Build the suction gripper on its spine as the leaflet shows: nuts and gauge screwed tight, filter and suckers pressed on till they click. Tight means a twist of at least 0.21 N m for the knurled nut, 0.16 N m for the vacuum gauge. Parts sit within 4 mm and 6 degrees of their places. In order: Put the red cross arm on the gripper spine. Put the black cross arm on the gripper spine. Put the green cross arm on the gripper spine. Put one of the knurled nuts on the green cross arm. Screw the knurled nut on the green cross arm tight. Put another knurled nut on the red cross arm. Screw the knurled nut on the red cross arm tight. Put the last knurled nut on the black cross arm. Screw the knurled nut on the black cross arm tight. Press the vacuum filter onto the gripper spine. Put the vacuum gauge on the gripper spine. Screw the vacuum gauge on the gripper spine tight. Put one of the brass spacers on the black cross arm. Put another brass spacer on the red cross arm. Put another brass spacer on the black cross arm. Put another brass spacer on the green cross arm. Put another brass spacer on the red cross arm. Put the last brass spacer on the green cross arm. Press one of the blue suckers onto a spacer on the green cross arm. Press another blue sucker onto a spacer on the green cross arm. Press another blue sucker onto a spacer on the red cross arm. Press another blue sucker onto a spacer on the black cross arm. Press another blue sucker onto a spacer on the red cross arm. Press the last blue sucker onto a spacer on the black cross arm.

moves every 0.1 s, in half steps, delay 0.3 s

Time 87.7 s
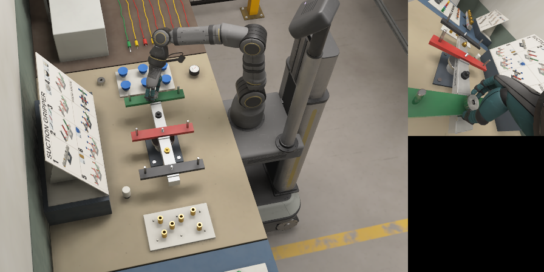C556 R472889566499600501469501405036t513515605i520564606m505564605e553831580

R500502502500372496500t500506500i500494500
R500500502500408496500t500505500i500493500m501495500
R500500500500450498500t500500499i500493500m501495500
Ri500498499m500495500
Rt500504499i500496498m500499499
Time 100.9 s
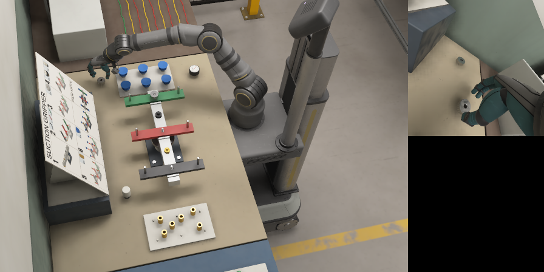C556 R416907602500600500403500525041t512512605i520566605m505566605e520848599

hold
R500512500
R500526500t500504500i500497500m500497500
R500534500t500506500i500494500m500495500
R498532500m500495500
R498520500t500505500i500494500m500495500
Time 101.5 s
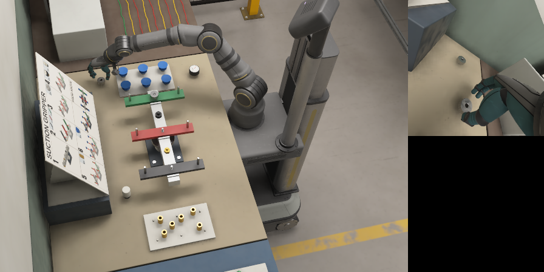C556 R416909602500600500403500526041t512513605i520566606m505566605e520849599

R500512500t500504500i500494500m500495500
Rt500504500i500494500m500495500
Rt501500500i500499500m500495500
Rt501503499i499497499m500498499
Rt501510497i499495498m500497498
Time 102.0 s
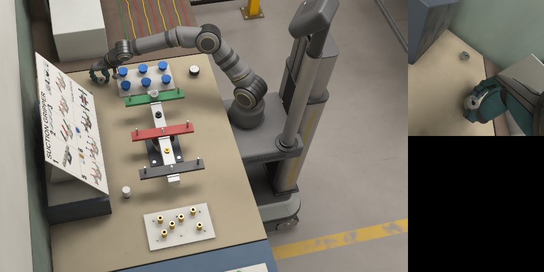C556 R416914602500600500403500526027t512519605i520558606m505559605e519850599

Rt501516496i499492498m500495498
R500496500t501513497i499494498m500496498
R500480500m500495499
R500460500
R506430496
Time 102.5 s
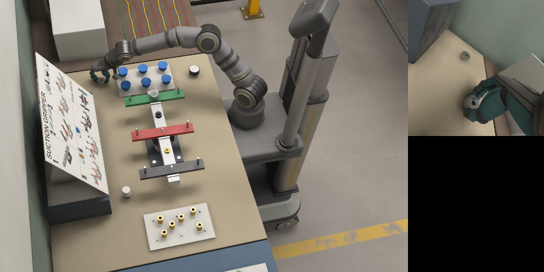C556 R416914602500600500403500526024t513520604i520556605m505557605e519850599

R516412490
R540404473t501513497i499493499m500494498
R565410459t501515496i499492498m500494497
R587422446t501516496i499491498m500493497
R597432438500498498500
